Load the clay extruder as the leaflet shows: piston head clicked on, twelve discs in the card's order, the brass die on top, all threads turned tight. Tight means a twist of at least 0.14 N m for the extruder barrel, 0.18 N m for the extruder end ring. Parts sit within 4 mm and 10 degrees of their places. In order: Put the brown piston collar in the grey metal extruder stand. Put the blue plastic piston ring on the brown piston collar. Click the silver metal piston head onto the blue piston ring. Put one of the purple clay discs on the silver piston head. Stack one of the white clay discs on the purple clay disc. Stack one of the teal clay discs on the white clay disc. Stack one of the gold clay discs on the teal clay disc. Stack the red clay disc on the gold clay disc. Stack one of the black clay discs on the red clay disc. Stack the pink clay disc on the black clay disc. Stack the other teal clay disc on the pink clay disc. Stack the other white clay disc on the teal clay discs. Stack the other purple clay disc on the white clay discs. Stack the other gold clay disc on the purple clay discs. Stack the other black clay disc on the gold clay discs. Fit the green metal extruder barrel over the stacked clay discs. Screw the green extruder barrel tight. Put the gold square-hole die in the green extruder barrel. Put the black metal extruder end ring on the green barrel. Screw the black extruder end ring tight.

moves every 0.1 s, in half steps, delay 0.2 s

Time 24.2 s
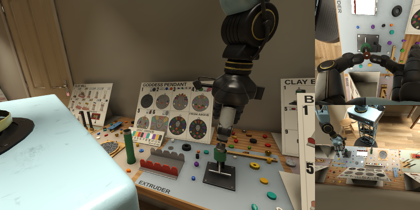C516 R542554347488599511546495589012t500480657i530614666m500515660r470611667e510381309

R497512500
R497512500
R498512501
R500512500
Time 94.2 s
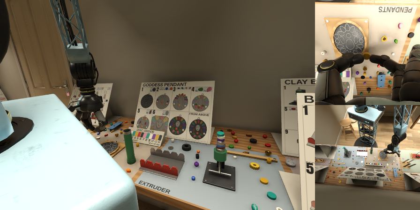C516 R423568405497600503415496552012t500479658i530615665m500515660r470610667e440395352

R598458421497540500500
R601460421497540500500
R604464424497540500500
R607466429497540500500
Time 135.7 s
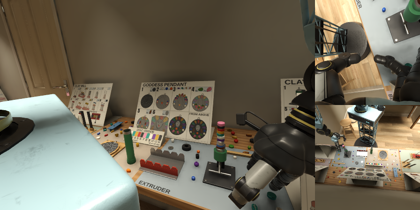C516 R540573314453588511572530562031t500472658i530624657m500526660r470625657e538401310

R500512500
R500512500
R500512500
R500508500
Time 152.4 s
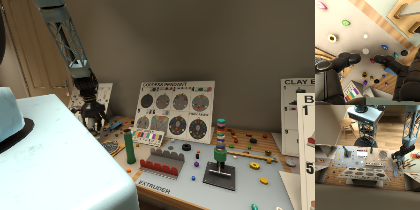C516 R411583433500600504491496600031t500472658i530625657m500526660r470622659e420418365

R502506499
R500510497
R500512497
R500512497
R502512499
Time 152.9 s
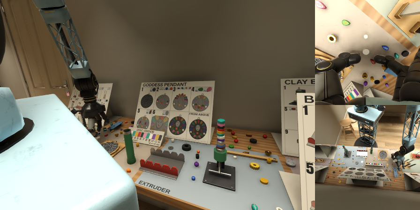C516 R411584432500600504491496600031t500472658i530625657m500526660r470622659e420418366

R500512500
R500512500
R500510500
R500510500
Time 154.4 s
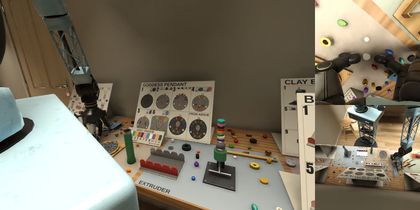C516 R411590432500600504491496600030t500472658i530625657m500526660r470622659e419423368

Rt500503500m500495500
Rt500503500m500495500
Rt500503500m500495500
Rt500504499m500495500
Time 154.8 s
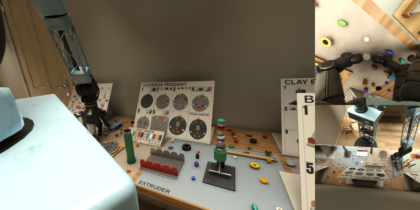C516 R411590432500600504491496600020t500477658i530625657m500520660r470621660e419423368

Rt500504499m500495500
R500500500t500500499i500499501m500498499r500503497
Rt500500499i500496503m500497498r500500499
Ri500495505r500499501
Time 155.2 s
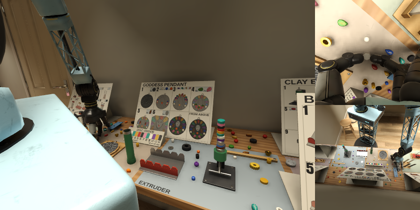C516 R411590432500600504491496600013t500479658i530625657m500516661r470621660e419423368

R500500500t500502499i500495504m500497498r500499501
R502488499i500493506m500497499
R503472497r500499500
R515450490500502500500e506460476
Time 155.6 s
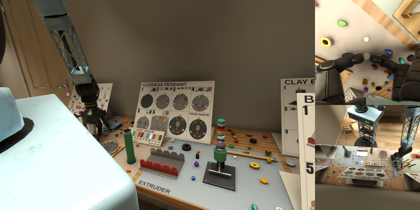C516 R411590432500600504491496600013t500479658i530620661m500515660r470618663e419423368

R532438479500504500500i500500499r500499501e516446469
R556434464500506500500r500495504e533434465
R579436448498510501500e548430460
R594442438498512501500r500499501e556430458
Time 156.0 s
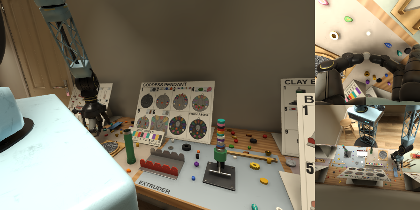C516 R416580429500600504493496600012t500479658i530614666m500515660r470617663e423412362

R601446434497512500500i500505496r500501499
R601450434499512498500
R603452433499512498500r500502499
R604454431497514500500r500499500
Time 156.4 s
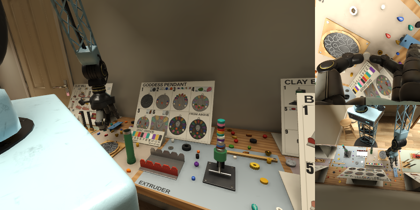C516 R432569418500600504500496600012t500479658i530611668m500515660r470614666e432401355

R607456432497514500500
R606458430497514500500
R604458432499512498500r500497502
R604460432500512500500
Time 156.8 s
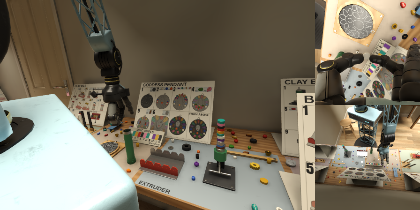C516 R457558403500600504510496599012t500479658i530612667m500515660r470613666e449386343

R604460432498512501500
R606462430497514500500
R606462430499514498500
R606464430499514498500e535474448
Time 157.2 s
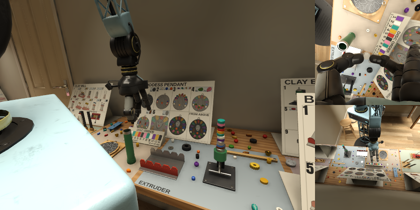C516 R476551390500600504518496598012t500479658i530612667m500515660r470610668e459380334

R607464432499512498500
R607466432497512500500
R607466429497514500500
R607468429499514498500
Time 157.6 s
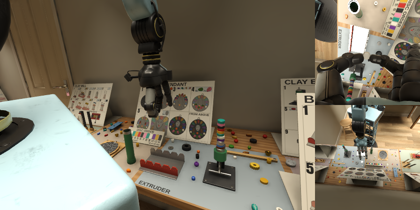C516 R498543376501600504527496596012t500479658i530612667m500515660r470610668e468374322

R606472430499514498500
R601476434499512498500
R597482438499512498500
R583488447499510498500
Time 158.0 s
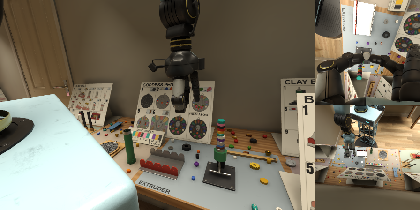C516 R523536359501600504538496593012t500479658i530612667m500515660r470610668e478370310

R568498457499508498500
R545508470499506498500
R529514481
R514512491
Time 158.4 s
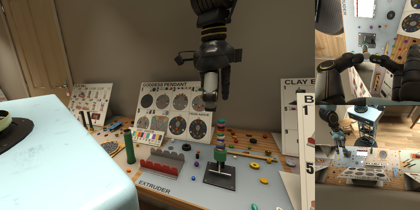C516 R539534349501600504544496590012t500479658i530612667m500515660r470610668e484370307

hold
hold
hold
R500508500
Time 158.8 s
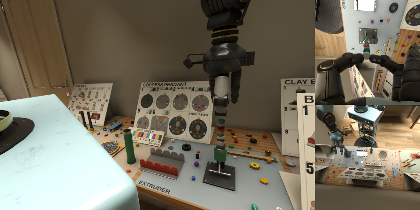C516 R542536347502600503544496590012t500479658i530612667m500515660r470610668e486371308

R503516500
R503518500e508508519
R500514500
R497512500
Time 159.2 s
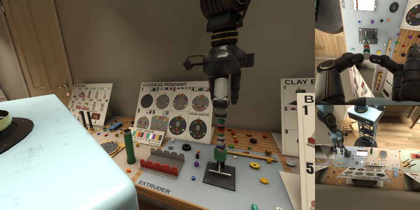C516 R542538347502600503544496590012t500479658i530612667m500515660r470610668e487372310

R502510499500502500500
R502506499
R500504500
hold
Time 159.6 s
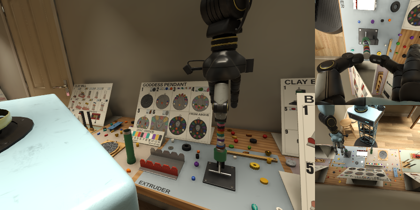C516 R542540347502600503545496589012t500479658i530612667m500515660r470610668e488373312

hold
hold
hold
R500498500t500501500i500502498m500498499
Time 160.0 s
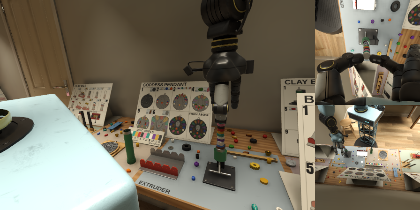C516 R542541347502600503545496589012t500479658i530612667m500515660r470610668e488373313

Rt500500499i500501500m500499500
Rt500499500m500501500
R500496500
R504486502t500498500i500501500m500502500
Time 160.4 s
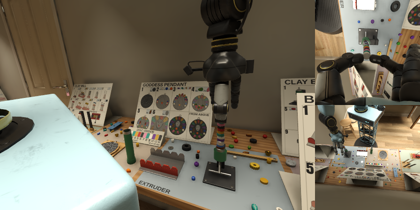C516 R542541347502600503545496589012t500479658i530610669m500515660r470610668e488373312

R508474504t500496500i500506496m500506500r500506496
R523470512501500502500t500494500i500509493m500508500r500510493
R536478522504500505500t500496500i500506495m500507500r500511491
R556500536505500506500t500498500i500505495r500508493
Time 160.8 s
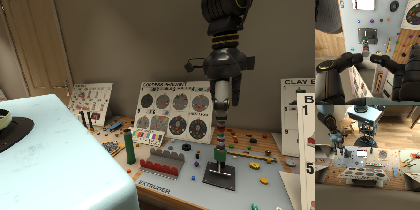C516 R543538348502600503545496589017t500477658i530614666m500517660r470611667e487372311

R569520549505502506500i500505495r500506495
R574540564506502508500i500505495
R573554575509502508500
R564566580509504508500
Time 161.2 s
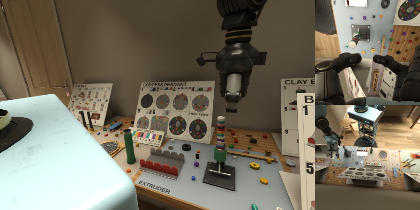C516 R553537355498600506546496589027t500473658i530620660m500524660r470623658e494376314

R553572583509504508500e579574554
R542578588511502507500i500501500e572576552
R533580590511502507500
R521580591511504507500
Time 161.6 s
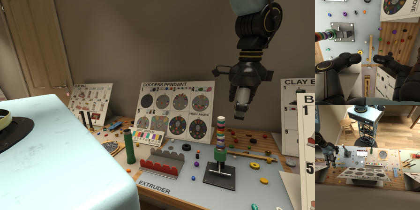C516 R566550371492599511548495588027t500473658i530624657m500524660r470625657e511390326

R513580591511504507500
R502576587509502505500
R496568579508502504500
R492558566508502504500
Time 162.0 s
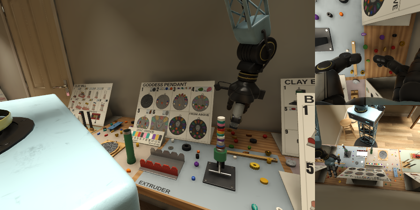C516 R571566390486598516550493586027t500473658i530625657m500524660r470625657e524407336

R491548555507502502500
R494538539506502501500
R493528526
R496514511
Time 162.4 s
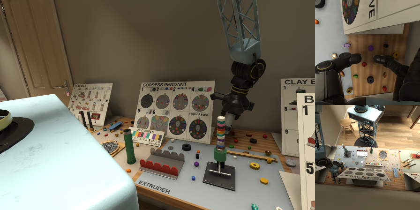C516 R570579404483596520551491585027t500473658i530625657m500524660r470625657e530420343

hold
hold
hold
R500500500
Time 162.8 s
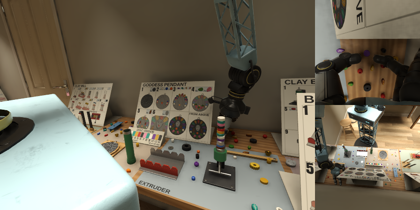C516 R569583408483596522552490585027t500473658i530625657m500524660r470625657e531423345

R500502500501498502500
R501506502503496503500
R504510502502494506500
R504512502504494507500
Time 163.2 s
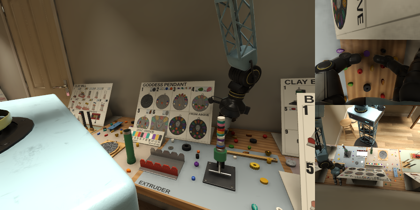C516 R569583408483596522551489585027t500473658i530625657m500524660r470625657e531423345

R503512503504494507500e516518497
R501512502e510516502
R501512502
R500512500
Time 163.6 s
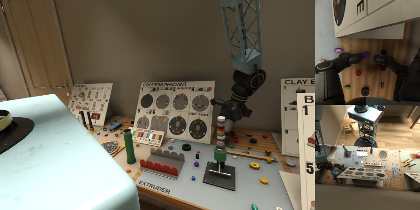C516 R570586408477594523547490587027t500473658i530625657m500524660r470625657e535428344

R499512498
R500512500
R500512500
R502512499
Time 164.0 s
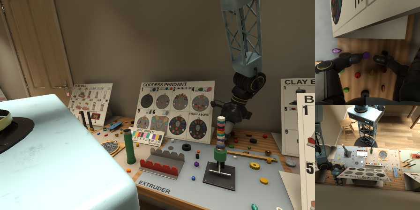C516 R570588408477594523548490587027t500473658i530625657m500524660r470625657e536429344

R499508498
R500504500
R500500500
Rt500500501
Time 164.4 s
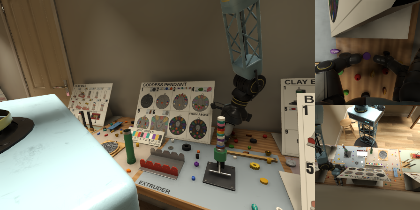C516 R570590408477594523548490587027t500474657i530625657m500524660r470625657e537431345

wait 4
Rt500502500m500497500
Rt500505500m500495500
Rm500495500
Rt500504500m500495500
Rt500503500m500495500
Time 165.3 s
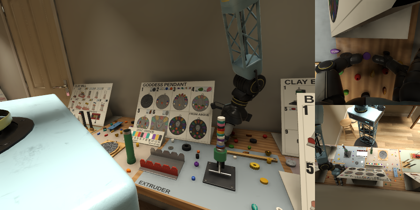C516 R570590408477594523548490587021t500476658i530625657m500521660r470625657e537431345

Rt500503500m500495500
Rt500503500m500495500
Rt500504500m500495500
Rt500500499i500499501m500497498r500498501
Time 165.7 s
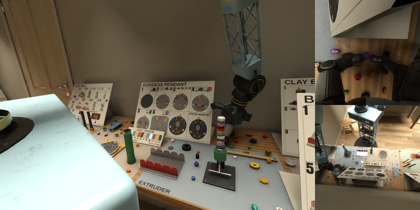C516 R570590408477594523548490587013t500480658i530625657m500516660r470625657e537431345

Ri500496503r500494505
Rt500500498i500494505r500493506
Rt500501499i500495504r500494505
R500494500i500493506r500492506
R499482498
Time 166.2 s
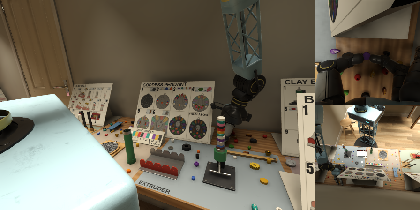C516 R570590408477594523548490587012t500479658i530620661m500515660r470619662e537431345

R497464497
R495442488t500502500i500500499m500497499r500497502
R491422479
R485406463
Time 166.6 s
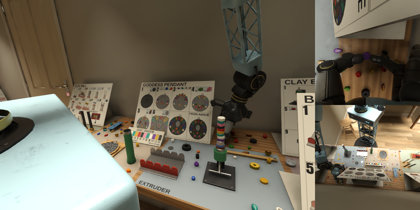C516 R570585408477594524548490587012t500479658i530615666m500515660r470612666e536428344

R476400450
R470398436498498501500e452408452
R466402427497498503500
R463410421
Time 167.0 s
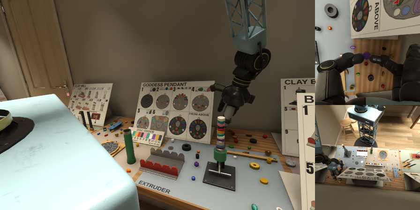C516 R565563398478594524548489587012t500479658i530611668m500514660r470611667e527406333

R461418415
R460424411497498503500
R456428406
R455432402495498504500
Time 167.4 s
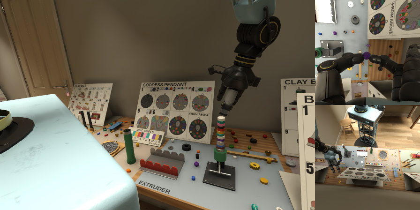C516 R558547383477595523548490587012t500479658i530611668m500514660r470611667e519393323

R454440401
R456452406
R460468414
R467484426497500503500
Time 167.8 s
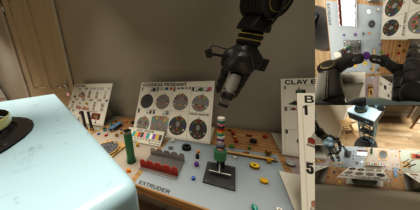C516 R549534363477595522547491588012t500479658i530611668m500514660r470611667e508379308

R473500442
R483514464496498501500
R492520481
R496516493
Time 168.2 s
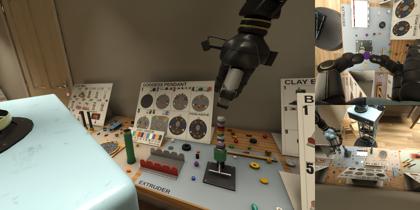C516 R543531349476595521547492588012t500479658i530611668m500514660r470611668e501372298

R499506498498500501500
hold
hold
R500508500
